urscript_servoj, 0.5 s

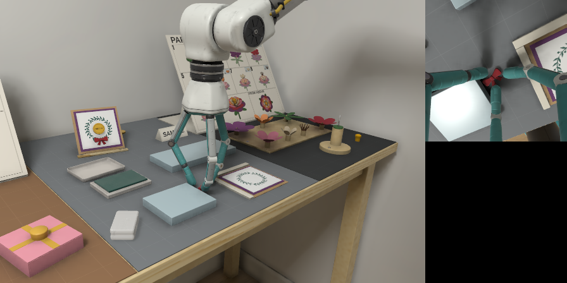R joints 80 26 -116 107 71 -65 -120, 485 -32 16, 0 0 -100, -88 -47 0, 22, tips 0 -19 198, 15 9 198, -14 8 198. Torso joints 454. Base. Camera 44 435 329, 63 -70 -33, -73 -68 4
servoj([1.4042, 0.4504, -2.0176, 1.8745, 1.2370, -1.1336, -2.1014])
rq_move(223)
set_thumb([0.000, -0.019, 0.198])
set_index([0.015, 0.009, 0.198])
set_middle([-0.014, 0.008, 0.198])
set_torso([0.454])
set_base([0.000, 0.000, 0.0000])

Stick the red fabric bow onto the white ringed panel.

servoj([1.3948, 0.4470, -2.0205, 1.8622, 1.2315, -1.1261, -2.1059])
rq_move(238)
set_thumb([0.000, -0.012, 0.199])
set_index([0.011, 0.006, 0.199])
set_middle([-0.010, 0.006, 0.199])
